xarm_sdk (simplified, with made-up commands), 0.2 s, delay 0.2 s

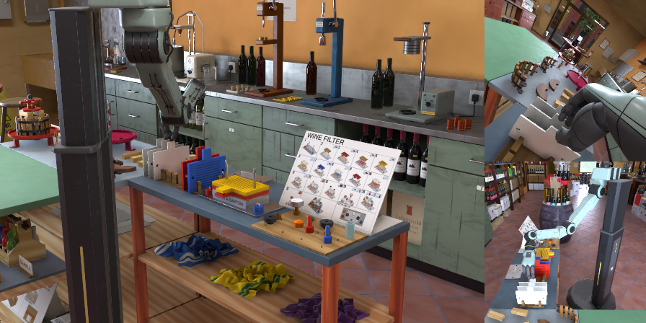R 52 750 181, -9 9 -99, -67 73 12, 17, tips 20 38 149, 30 74 150, 8 74 150, -13 48 80. Base. Camera 353 -1784 763, 0 96 -27, 100 0 -1
arm.set_servo_cartesian([51.8, 749.5, 181.3, 173.0, -0.3, -137.6])
arm.set_gripper_position(125)
arm.move_thumb(19.6, 38.0, 148.6)
arm.move_index(30.2, 74.2, 150.1)
arm.move_middle(8.4, 73.8, 149.5)
arm.move_ring(-13.3, 48.2, 79.7)
base.move(0.0, 0.0, 0.0)

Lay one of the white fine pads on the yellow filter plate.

arm.set_servo_cartesian([52.8, 750.9, 174.2, 172.9, -0.1, -137.6])
arm.set_gripper_position(97)
arm.move_thumb(19.6, 40.5, 148.1)
arm.move_index(30.7, 72.2, 149.6)
arm.move_middle(8.4, 72.8, 149.5)
arm.move_ring(-13.3, 48.1, 79.8)
